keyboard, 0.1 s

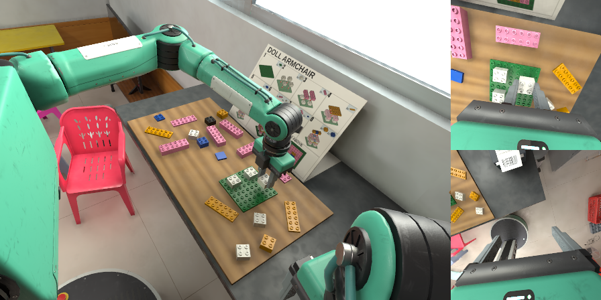R 138 374 71, 0 100 0, 39 0 -92, 110. L 162 575 495, 0 100 1, 56 1 -83, 31. Base. Camera 642, 5 69 72, 100 -8 0

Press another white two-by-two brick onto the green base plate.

L> x31
